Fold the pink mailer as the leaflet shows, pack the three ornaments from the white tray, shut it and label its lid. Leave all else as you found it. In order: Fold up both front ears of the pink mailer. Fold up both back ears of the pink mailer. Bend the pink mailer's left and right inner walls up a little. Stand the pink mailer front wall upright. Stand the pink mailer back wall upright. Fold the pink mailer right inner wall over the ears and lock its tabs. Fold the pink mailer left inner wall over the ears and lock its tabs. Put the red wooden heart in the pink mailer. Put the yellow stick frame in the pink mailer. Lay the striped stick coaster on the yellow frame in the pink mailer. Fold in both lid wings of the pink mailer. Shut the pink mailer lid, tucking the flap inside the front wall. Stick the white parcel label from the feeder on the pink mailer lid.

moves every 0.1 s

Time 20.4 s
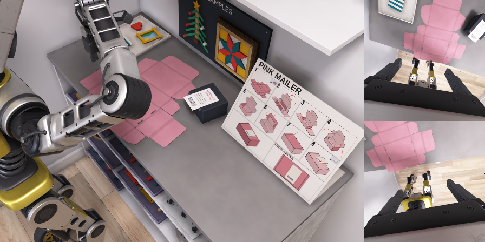C550 R444682447499600501571501429110e469641381 L427683518502600497572496431110e354640523

L510507489494495495500
L513509484491493494500
L515509480489491493500
L517509477487489493500
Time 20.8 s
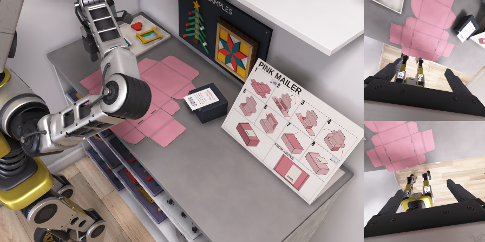C550 R444682447499600501571501429110e469641381 L433687510513598484579480441110e355643526

L519509473484487493500
L521507470481485493500e501508506
L522504467479483494500e500509506
L521501465476481495500
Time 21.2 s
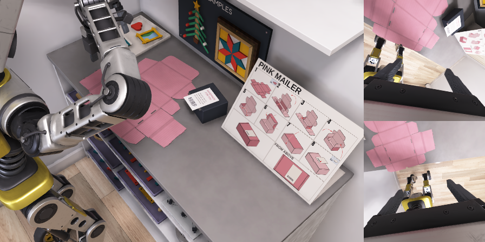C550 R444682447499600501571501429110e469641381 L441690498526590464586461466110e355647529

L521497465472479496500
L522492465469477498500
L521488467466476501500
R500500500 L520484470462475504500
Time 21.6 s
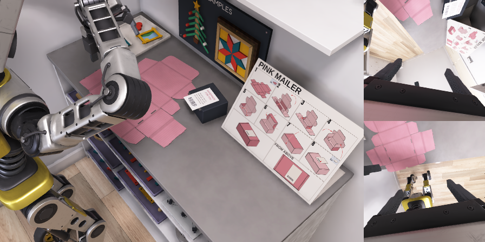C550 R444682447499600501571501429110e469641381 L451686481547562437587458525110e355654532

L520481476459474506500
L519479482457474509500
L517478490455475512500e497523510
L516478498453475514500e496525510
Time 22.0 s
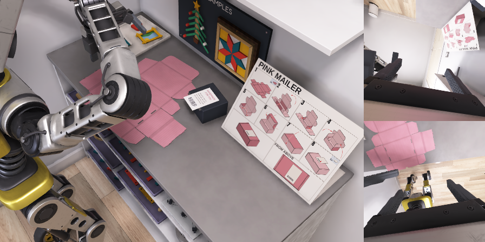C550 R444682447499600501571501429110e469641381 L459677474568526431570506571110e354662536

L515481506451475515500
L514486514449476517500
L512493521447477518500
L508501527446477519500
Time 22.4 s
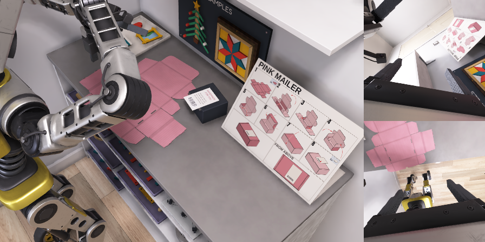C550 R444682447499600501571501429110e469641381 L465672481587499451532576556110e352673540

L505509532446477520500e494523505
L501518535446477520500e493520504
L496526534446477519500e492522504
L491535534447477519500e493521502
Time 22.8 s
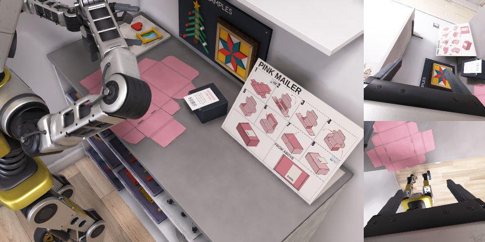C550 R444682447499600501571501429110e469641381 L464681496599502486495598482110e349683542

L485543531448476518500e493520501
L480547527450475518500e492521501
L474550521454475517500e491518501
L469552517458474517500
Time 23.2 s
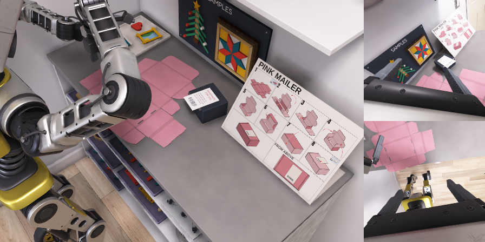C550 R444682447499600500571501429110e469641381 L454703507595530513493557418110e345691543

L466550512461474517500
L462547507465474516500
L460545504470474515500
L459540501475475515500
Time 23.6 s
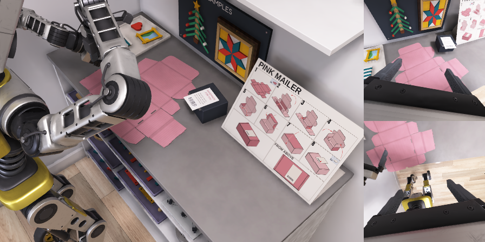C550 R444682447499600501571501429110e469641381 L437723510575561525522511403110e341699542

L459535499478477514500
L460530498482478513500
L462526498485479512500
L465521497488482511500
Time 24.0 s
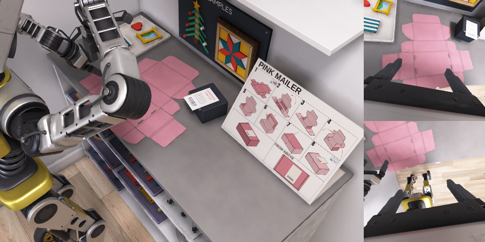C550 R444682447499600501571501429110e469641381 L419736509553580527552494415110e337704542

L468517497491484510500
L471513497493486509500
L476510497494489508500
L482508498496492506500
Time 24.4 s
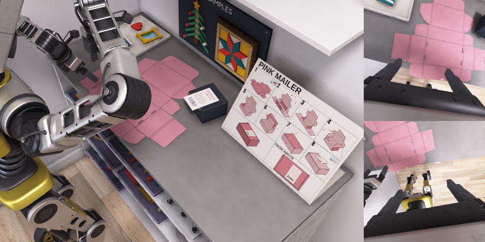C550 R444682447499600501571501429110e469641381 L407742508537589527569494428110e335706541

L487505499498494504500
L492503499499496503500
L496501500
hold
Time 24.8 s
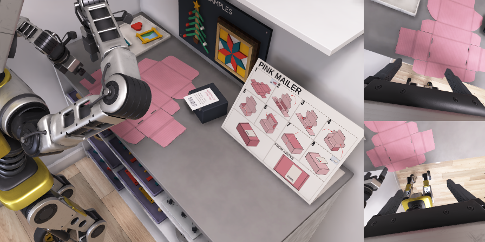C550 R444682447499600501571501429110e469641381 L404743508532590528572495431110e335706541

L500500500
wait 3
R498501502501501501500
R494503504502502503500
R490505506502504506500
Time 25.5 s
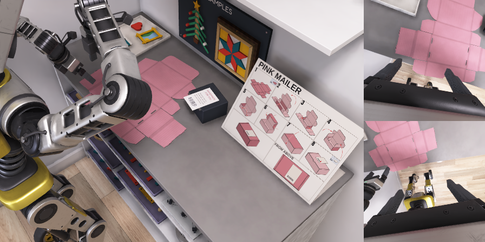C550 R442683448496600502569505428110e470641381 L404743508532590528572495431110e335706541

R487506508503505508500
R483506511504507511500
R479506513504509513500
R476506514504511516500
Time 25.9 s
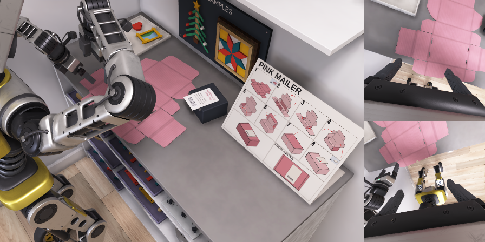C550 R434686454479597509557520421110e471643383 L404743508533590528572495431110e335706541

R472505516504513519500
R470502517503515521500
R468499518502517524500
R467495519500519527500
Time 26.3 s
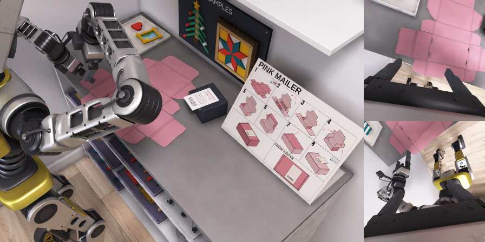C550 R421686462451585521526538411110e474648384 L404743508533590528572495431110e335706541

R467491520498521529500e510517505
R468486522495523532500e511518505
R472481523492525535500e510518504
R476477524489526538500e509519503
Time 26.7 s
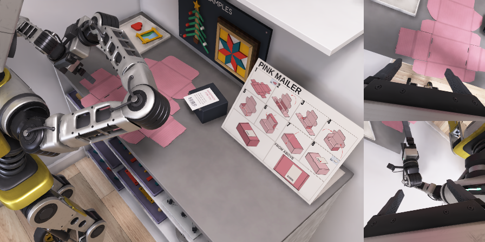C550 R407679472426556538474529408110e479655386 L404743508533590528572495431110e335706541

R482474525486526541500e508520504
R490473527483526543500e508521504
R499473529480526545500e508522504
R508475530477525547500e508523504
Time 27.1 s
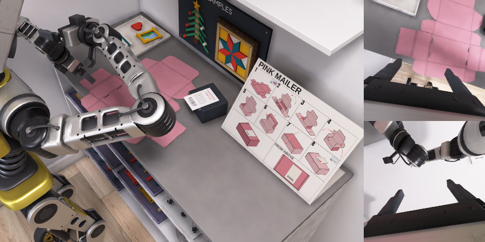C550 R405667484421516559439472426110e482664388 L404743508533590528572495431110e335706541

R517479530475524549500
R526487530474524551500
R534495529473524552500
R539505526473523552500
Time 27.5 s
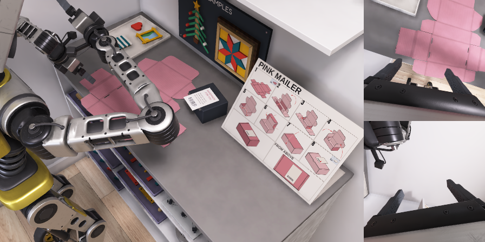C550 R417663497446491584469410471110e485673390 L404743508533590528572495431110e335706541

R542516523473522552500e503524503
R544527519473522551500e502520501
R544535512474523550500e501520500
R541544505475524549500e501523500
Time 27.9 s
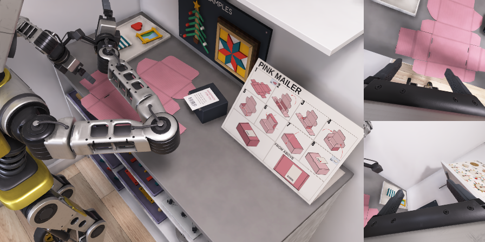C550 R437677503483501599542410508110e486683390 L404743508533590527572495431110e335706541

R538551499476525546500e500522500
R533555492477526543500e499520501
R528557485478526540500
R522558479480526537500
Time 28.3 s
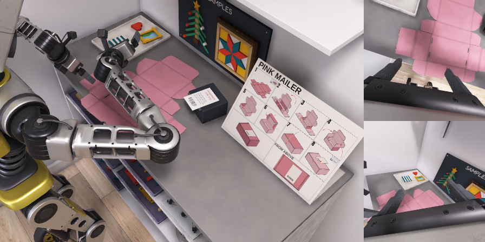C550 R450701498512533594591458504110e485693390 L404743508533590528572495431110e335706541

R517556474480526533500
R512552470481526529500e498516499
R509547467482525524500e497517499
R505542465483523521500e497515497
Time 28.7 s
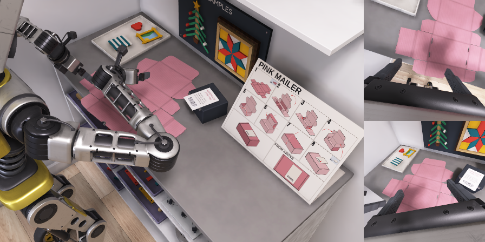C550 R455724484524564573596496472110e484701388 L404743508532590527572495431110e335706541

R503537465484522518500e498512496
R501532466485520514500e497511499
R500526469486517511500e497510500
R499521472488515509500e498509498
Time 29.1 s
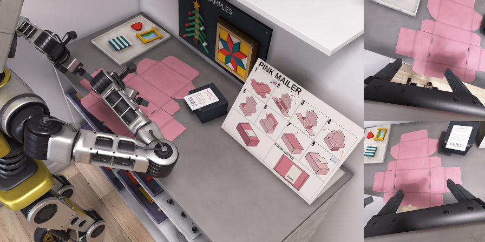C550 R455737470526583549583506445110e483706387 L404743508533590528572495431110e335706541

R498517475490513507500e498507498
R498513479492511505500e498505500
R499509484494508504500e499503498
R499506489496505503500e499502498
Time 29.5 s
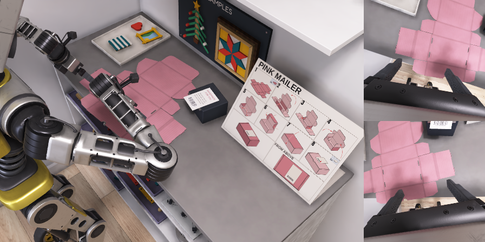C550 R454742461526590536574506433110e482708386 L404743508532590527572495431110e335706541

R500503494497503501500e500502500
hold
hold
R500516501500500500470 L501516500500500500470
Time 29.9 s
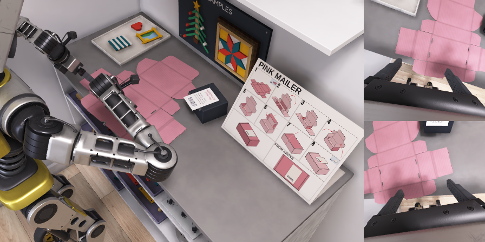C550 R454743460526590534572505431110e482709386 L404743508533590528572495431108e335706541

R500530501 L502530500
R501526500 L501525501499500500500
R501513500 L501513501
R500505500 L500505500
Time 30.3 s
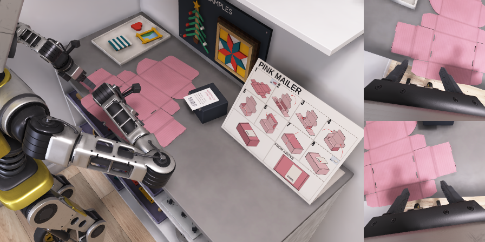C550 R454753460526591534572505431080e481713383 L405753508532591527572494431080e332711540

hold
L500500500
hold
R500502500 L500502500
R500513501 L500514500
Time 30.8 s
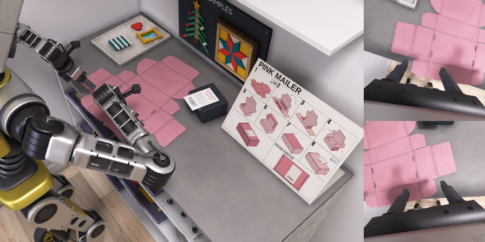C550 R454754460526590534572505431080e480714383 L405754508533591527572494431080e332711540

R501526501500500501500 L500526500
R501532502 L501532501
R501532502 L501532500501499500500
R501531502501499500500 L500532500
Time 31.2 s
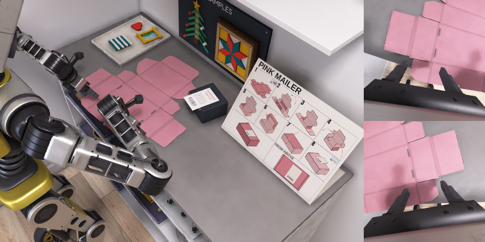C550 R455768461525591534572506431080e478719381 L405768508532591528573495432080e330717537

R501529501 L500530500
R500522501 L501522499
R497512503 L503512498
R494505505e499503509 L505505495
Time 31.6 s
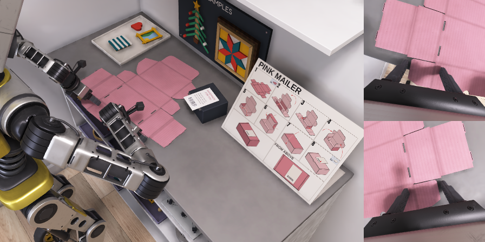C550 R455775462526590534573505431081e476722380 L405776508532590529573496432081e330721535

R491501507 L508501492499500499500
R492496507 L507495493
R495488505 L506488495
R492479506503499503500 L507480493497501497500e506492504
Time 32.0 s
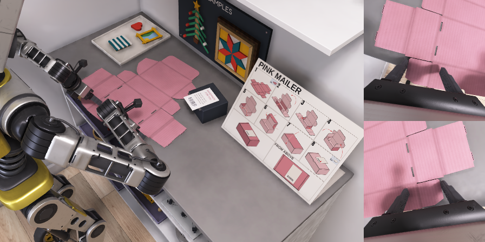C550 R453772463526591533572504431082e476722384 L407773506531591529574496432082e333722535

R489476508504499505488 L510475490496501495488
R486476512506499507500 L513475487494501493500
R482478516508499509469 L517478483492501491471
R478488519509498511500 L520488481489501490500
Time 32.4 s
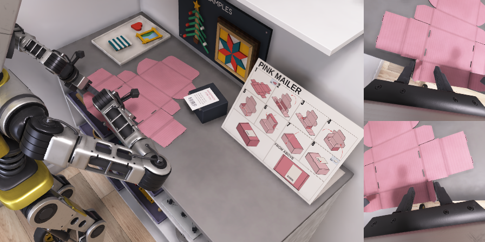C550 R449760467521589540572514432051e478720386 L411760502539589524573486433051e335718537

R478502519510498513479 L520502480487502489479
R483512515510499514500 L517507487489501488500
R487519512509500513491 L513509489490500489490
R489520511509500510500e494508488 L512514489491500491500
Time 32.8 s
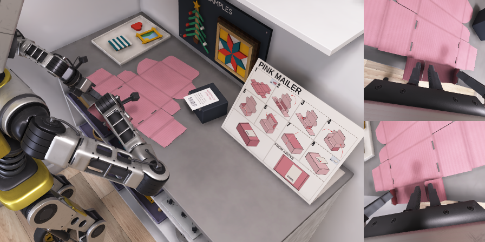C550 R442765474505585553568536436020e476724384 L418765496553585509569464436020e332723535

R489517510508500507500 L511517490493500493500
R491518508504500505500 L508519493496500496500
R494518504 L505518495
R498511502 L502512498
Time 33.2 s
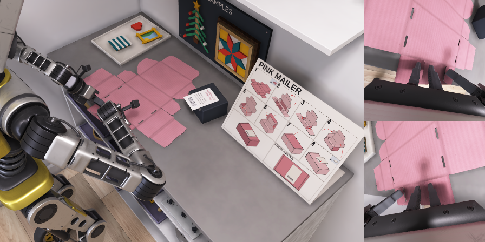C550 R439772476500582557566543438020e473728382 L421772493557582505567458438020e331728532

R500502500500500499500 L500502500501500500500e502498501
R502490498497500496500 L498490502503500504500
R506478495493500493500 L494478505506500507500
R511472490491500491500 L489473510509500509500
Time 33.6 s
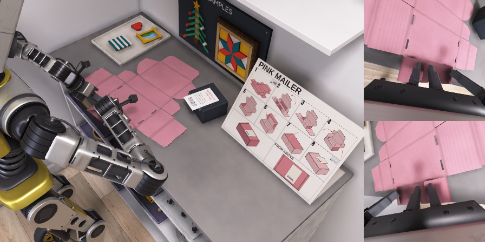C550 R441766475507585551569533435020e474726385 L419766495551585511569467436020e334725533

R515474486490500489510 L485474514510500511510
R517475485489500488500 L484475515511500512500
R518477488490500489515 L486477517510500512515
R526486502493500493500 L499485526507500508500
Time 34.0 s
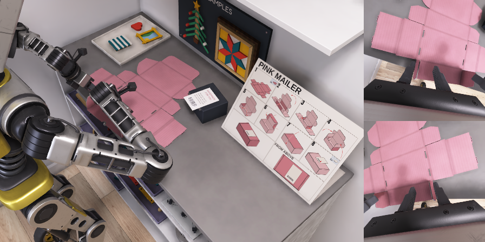C550 R448756469521590538573512432045e478719391 L413756502537590524572488432045e340718536

R535495515496500496516e506486505 L512494537503500504516e498484507
R539499521498500498500 L518499542501500502500e495485507
R540499522499500499513 L519499541502500501513
R539500522499500499500 L519500540502500501500
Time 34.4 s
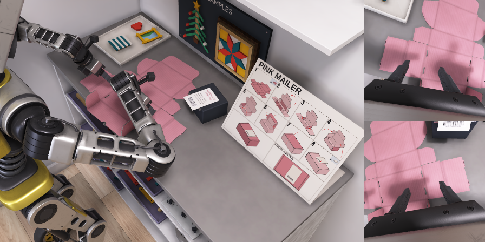C550 R466755478523591535573508432074e480715393 L421755520534590527573493432074e339712539

R538502523499500498506 L519503540501500501506
R535508525 L521508538
R532514526500500499500 L523513534501500500500
R527518524 L522517528
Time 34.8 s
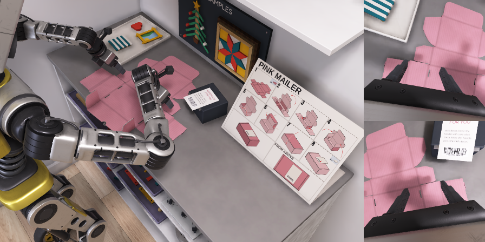C550 R481759489524591534573506432080e480715399 L431759536533590527573494432080e342712539

R521518521e496502516 L519518522
R513514514 L514514514
R507507508 L508508508
R502503503
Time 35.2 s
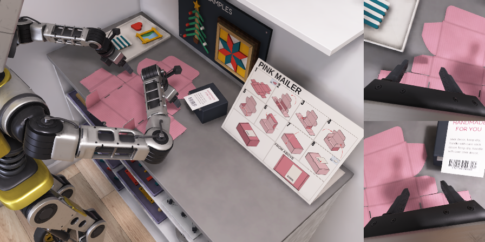C550 R487764495525591534573506432080e479715404 L436764542533590528573494432080e347714537

R500501501
hold
R500500500
R500501500 L500502500
R500509500 L500510500
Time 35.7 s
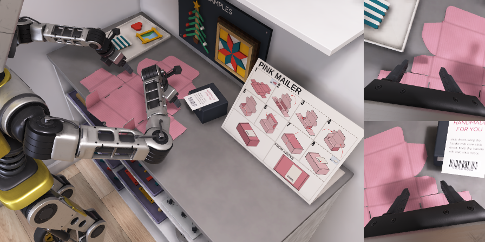C550 R487764495525591534573506432080e478716404 L436765542533590528573494432080e347714537

R500519500 L501518499500500501500
R500523500499500499500 L501522499e503506497
R500521500 L501521498e503506497
R499516500 L501516498e502506497
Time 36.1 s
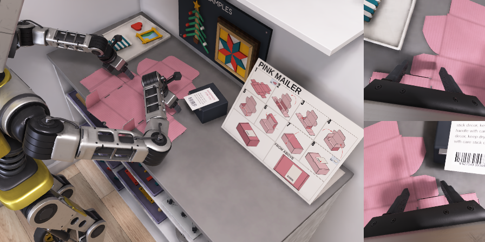C550 R487773495526591534573505432080e477719405 L436773541532591528573495432080e348717536

R497510502500499500500 L502511497
R495505505 L505505495
R492501507 L508501493
R493495506 L508495493
